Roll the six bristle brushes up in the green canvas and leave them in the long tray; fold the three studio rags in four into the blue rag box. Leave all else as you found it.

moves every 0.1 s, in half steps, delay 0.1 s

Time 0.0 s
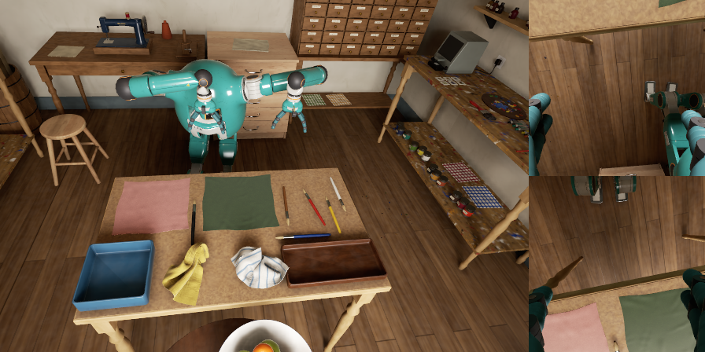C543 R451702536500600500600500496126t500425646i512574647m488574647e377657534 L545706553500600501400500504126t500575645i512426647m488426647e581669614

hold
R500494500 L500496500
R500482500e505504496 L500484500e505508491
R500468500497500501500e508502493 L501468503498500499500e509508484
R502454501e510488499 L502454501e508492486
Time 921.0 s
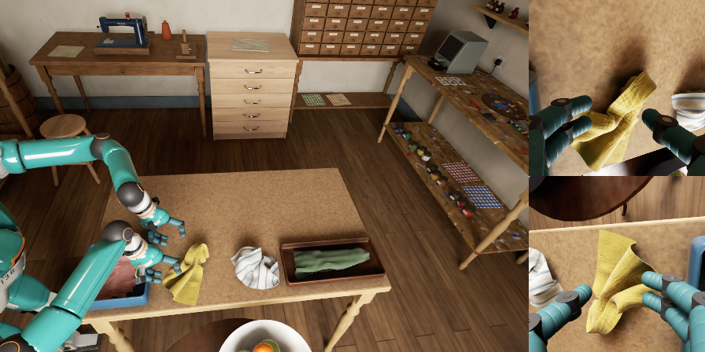C543 R440722372539592505409539490050t500466645i512533646m488533646e392671299 L437722406539592504591461510050t500534645i512467647m488467646e373676466

R502488500 L502488500e504508501
hold
hold
hold
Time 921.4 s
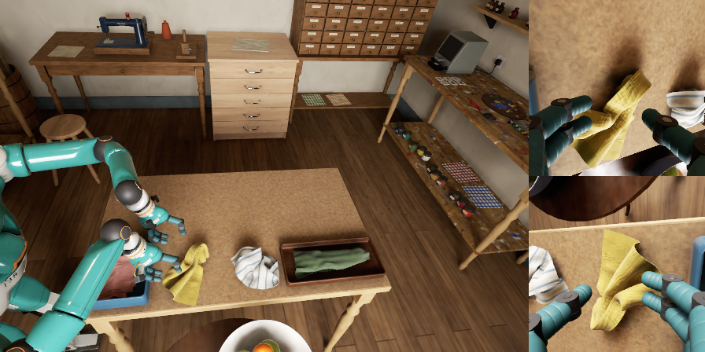C543 R440720372540591505409541490050t500466645i512533646m488533646e393675298 L437720406541591504591459510050t500534645i512467647m488467646e374679467

R502506498496492501500t500499500i500501500
R504506497494486503500m500501500
R509504495493482505500
R511506493493478507500t500499500i500502500
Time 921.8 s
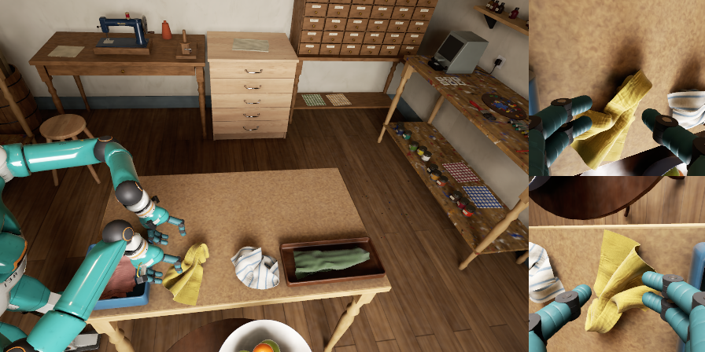C543 R441721371539592505409539483051t500465645i512533646m488533646e393675298 L437720406541591504591459510050t500534645i512467647m488467646e374679467

R513506494493476509500t500499500m500501500
R513506492491474509500t500498500m500501500
R513506494491472509500
R513508494493470509500i500501500m500502500
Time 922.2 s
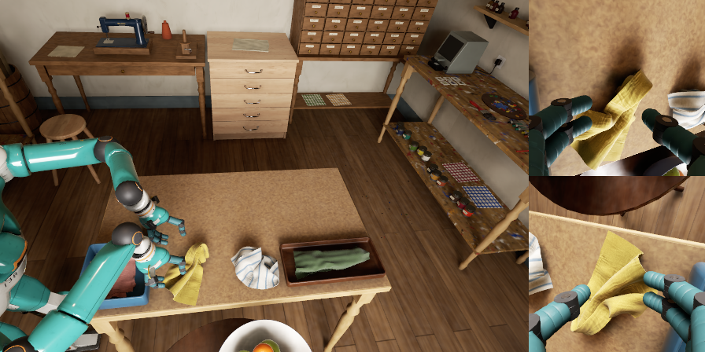C543 R444722370530595506413530461053t500464645i512535646m488534646e393674299 L437720406541591504591459510050t500534645i512467647m488467646e374679467

R513506492493468509500
R515506492493468509500t500499500i500502500
R515508492493468509500
R515510492493466509500t500498500m500501500
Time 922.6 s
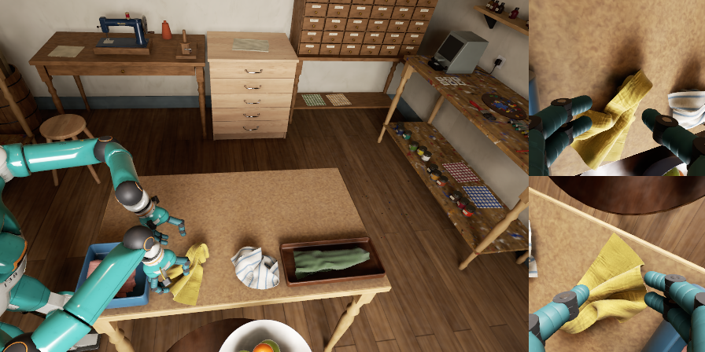C543 R446723368523597507421523443055t500463645i512535646m488536646e394673300 L437720406541591504591459510050t500534645i512467647m488467646e374680467

R515508492495464509500t500499500
R515508492497464508500t500499500i500501500m500502500
R515508492497466508500
R513510492497466508500t500499500i500502500
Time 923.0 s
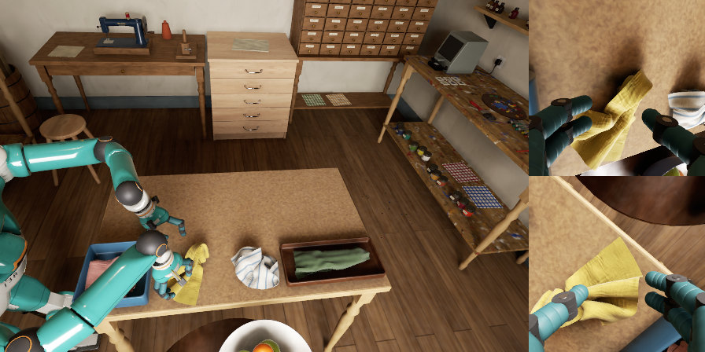C543 R449725366514599508438515423057t500462645i512536646m488537646e394674303 L437721406541591504591459510050t500534645i512467647m488467646e374680467

R513510492497466506500
R511510493499466506500t500498500m500501500
R511508495501468506500
R511510495501468504500
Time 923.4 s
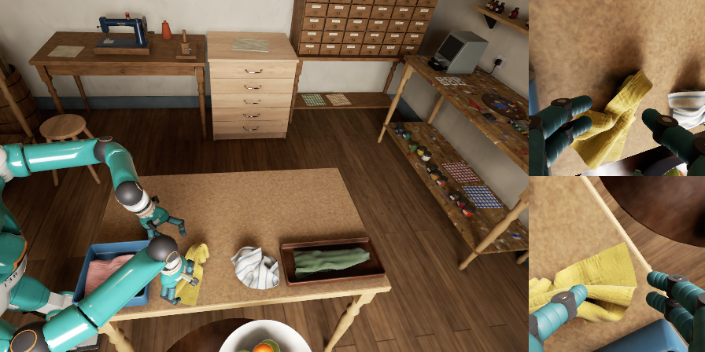C543 R452727364507599510458512410060t500461645i512538646m488538646e395674306 L437721406541591504591459510050t500534645i512467647m488467646e374680467

R509512495502468502500
R509514495504470502500
R509514495504470502500
R509518495506468501500
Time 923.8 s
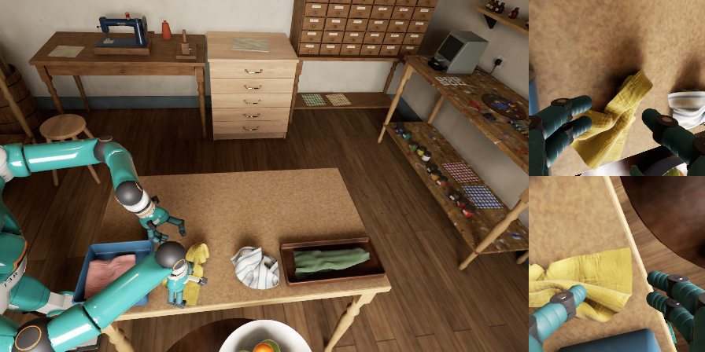C543 R454730363501599513480513403061t500460645i512538646m488538646e395675308 L437721406541591504591459510050t500534645i512467647m488467646e374680467

R507520495506466501500
R507520495508468501500
R506518497508468499500
R507518495508470499500
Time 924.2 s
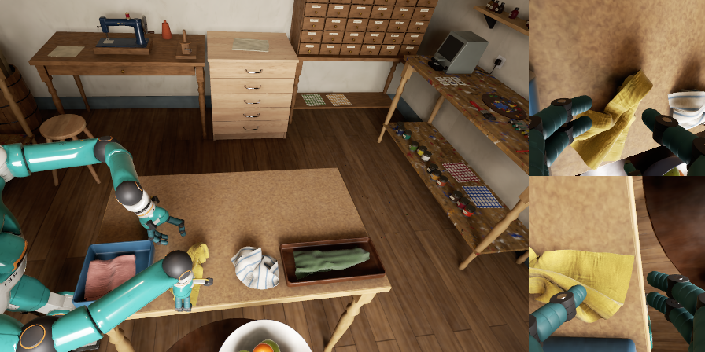C543 R455734362497598518504518402061t500460645i512538646m488538646e395678310 L437721406541591504591459510050t500534645i512467647m488467646e374680467

R506516497508474499500
R506516497506478499500
R504514499504482499500
R502510498504486499500
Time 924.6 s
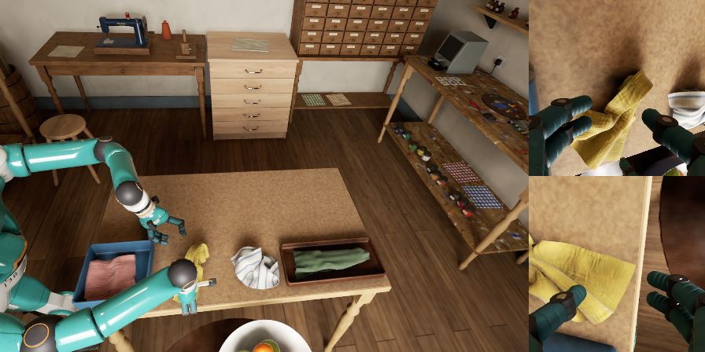C543 R456738362494597522524523406061t500460645i512538646m488538646e395680312 L437721406541591504591459510050t500534645i512467647m488467646e374680467

R502506498504492499500
hold
hold
hold
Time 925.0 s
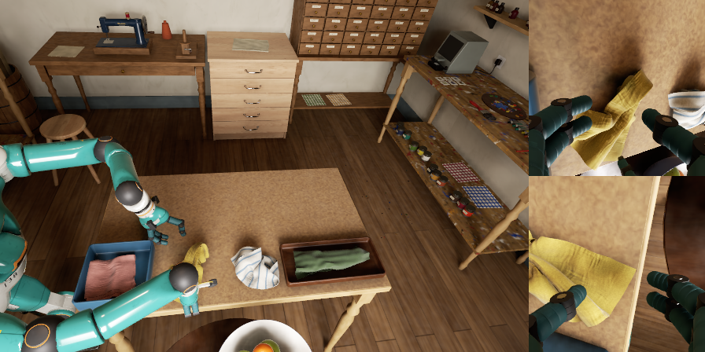C543 R456739361493597524527524407061t500460645i512538646m488538646e395681311 L437721406541591504591459510050t500534645i512467647m488467646e374680467

R498506500
R498514498500504500500
R501520496
R501520496500504500500
R498520498500504500500
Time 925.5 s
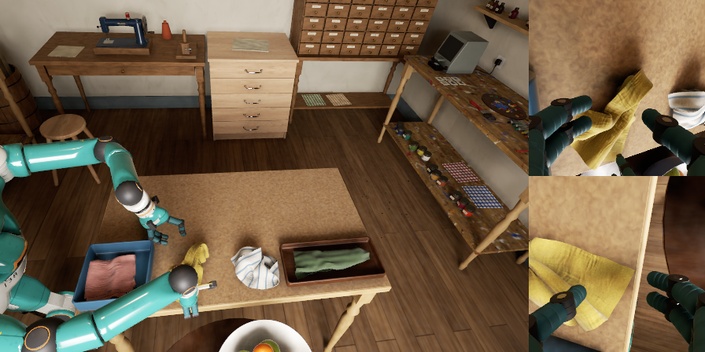C543 R456741361494597524526524407061t500460645i512538646m488538646e394682311 L437721406540591504591459510050t500534645i512467647m488467646e374680467

R498518498500506500500
R500518498
R500518498500504500500
R498520498500504500500
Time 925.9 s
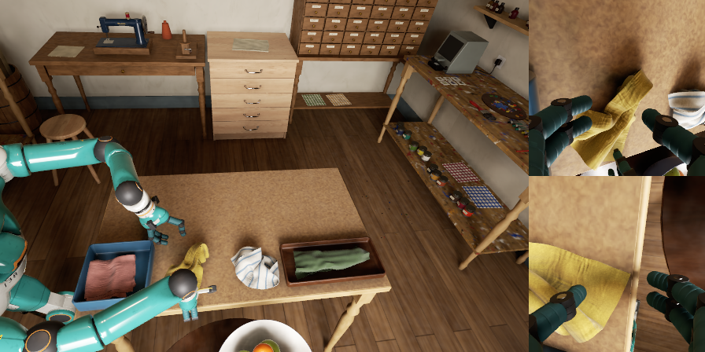C543 R456745361495597524523525406061t500460645i512538646m488538646e394684310 L437721406541591504591459510050t500534645i512467647m488467646e374680467

R499518496502504500500
R501510496t500504500i500497500m500497500
R501502496504502501500t500503500
R501500494506502503500t500504500i500497500
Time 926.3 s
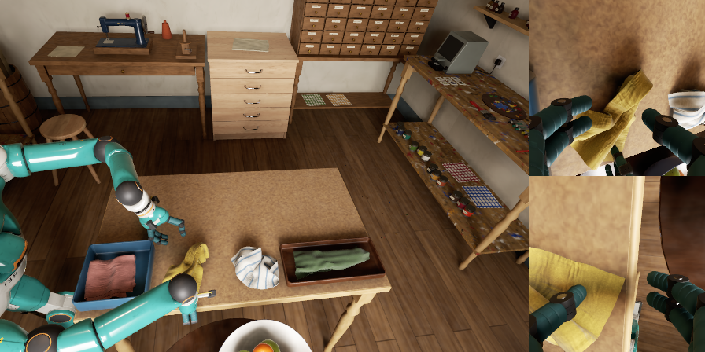C543 R456749360495597525520525405060t500461645i512538646m488538646e394686309 L437721406540591504591459510050t500534645i512467647m488467646e374680467

R501502492506500503500t500511498i500492499m500492499
R501502494506500501500t500501500i500499500m500499500
R501500494t500507499i500494499m500494499
R501500492504500501500t500501501i500498501m500498501
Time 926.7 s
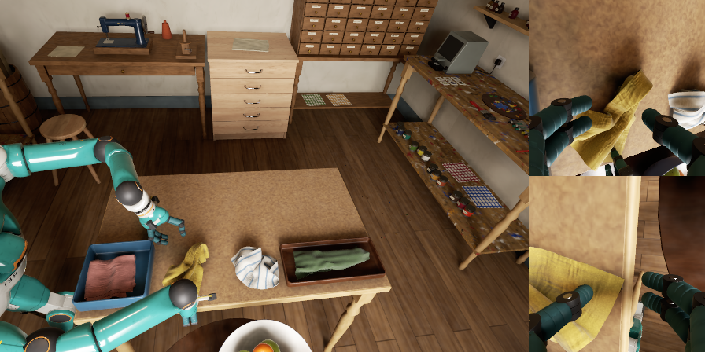C543 R456749359494596529519530406047t500468644i512532646m488532646e393687307 L437721406541591504591459510050t500534645i512467647m488467646e374680467

R499500494506500501500t500505500i500497500m500497500
R499502494506500503500t500501501i500498501m500498501
R501502494506500503500t500504500i500497500m500497500
R501502496508500501500t500510498i500492499m500492499
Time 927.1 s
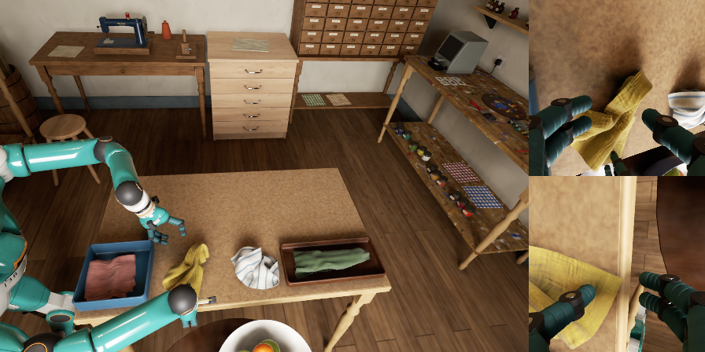C543 R456749357494594532519533408043t500470645i512530646m488530646e393688305 L437721406541591504591459510050t500534645i512467647m488467646e374680467

R501502494508500501500t500501500i500499500m500499500
R501500494508502501500t500505499i500496499m500496499
R501500494506502501500t500500501i500499501m500499501
R501500496506500501500t500504500i500498500m500497500
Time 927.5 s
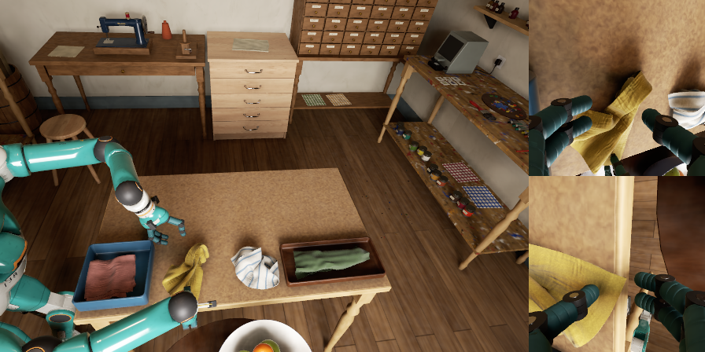C543 R456749356493592538518539410035t500473645i512526646m488526646e392689303 L437721406541591504591459510050t500534645i512467647m488467646e374680467

R501502496508500503500t500501501i500499501
R501502494508500503500t500503500i500498500m500498500
R501502494508500501500t500508498i500494499m500494499
R501500494506500501500t500502500i500499500m500499500
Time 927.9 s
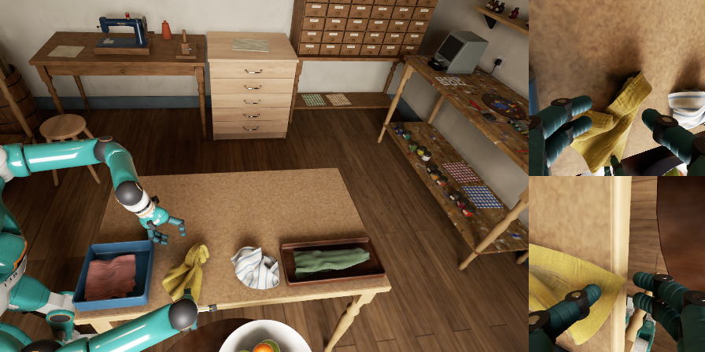C543 R456749356492590543517544412031t500475646i512524646m488523646e392690302 L437721406541591504591459510050t500534645i512467647m488467646e374680467

R501500496506500501500t500507498i500495499m500495499
R500502498t500499501i500501501m500501501
hold
Rt500497501
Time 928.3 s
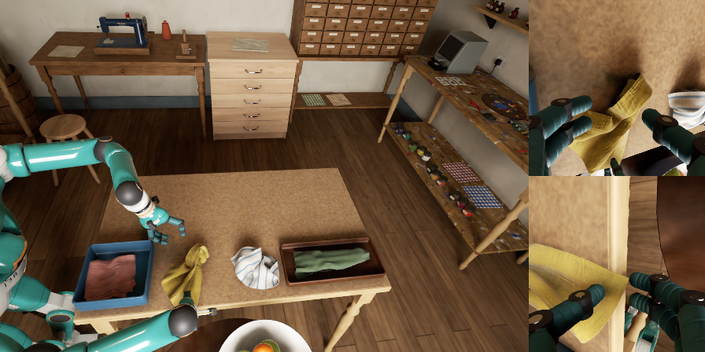C543 R456749355491588547517547414025t500479645i512521646m488520646e391691301 L437721406541591504591459510050t500534645i512467647m488467646e374680467

hold
R500500500t500496501i500502500m500502500
R500498500504500502500
R500494500508500503500t500495500i500503500m500504500
R500494502510502501500t500498500m500503500
